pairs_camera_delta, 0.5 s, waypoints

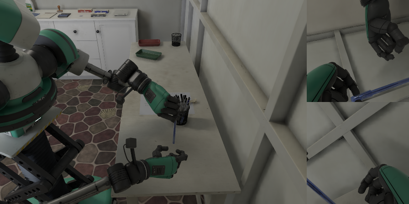R 66 160 769, 31 -28 91, 95 18 -27, 13, tips 17 27 106, 17 67 108, 6 44 74, -10 40 66, -22 39 60. L 85 38 745, 85 34 41, -15 -59 79, 1, tips 18 -35 106, 19 -56 108, 6 -45 63, -10 -43 56, -22 -41 51. Camera 1522, -1 -81 -59

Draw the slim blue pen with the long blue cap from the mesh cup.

R: position x=+4 y=-7 z=+8 rotation rx=+0.0 ry=+0.1 rz=+0.0 grip=+1 thumb thumb_x=+0 thumb_y=-1 thumb_z=+0 index index_x=-1 index_y=+0 index_z=+0 middle middle_x=+0 middle_y=+0 middle_z=+0 ring ring_x=+0 ring_y=+0 ring_z=-1 little little_x=+0 little_y=+0 little_z=+0 | L: position x=-2 y=+7 z=-10 rotation rx=+0.1 ry=+0.9 rz=+0.6 grip=-1 thumb thumb_x=+0 thumb_y=-7 thumb_z=-4 index index_x=+1 index_y=+6 index_z=-3 middle middle_x=+0 middle_y=+1 middle_z=+0 ring ring_x=+0 ring_y=+1 ring_z=+0 little little_x=+1 little_y=+1 little_z=+0
